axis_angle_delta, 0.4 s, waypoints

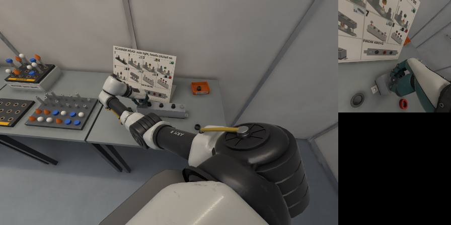R 570 -285 913, 1 -1 -100, -21 -98 1, 17, tips 16 30 124, 24 62 125, 6 62 125, -10 43 56, -22 42 51. Base. Head -41 53. Camera 49 -52 1539, 45 -40 -80, -66 -75 0

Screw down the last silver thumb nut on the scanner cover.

position: 0.0 0.0 0.0; rotation: 0.00 0.03 1.00 22.2; gripper: 2.7; thumb: -0.1 -0.6 0.0; index: 0.0 0.5 0.0; middle: 0.1 0.6 0.1; ring: 0.0 0.0 0.0; little: 0.1 -0.1 0.1
base: 0.0 0.0 0.0
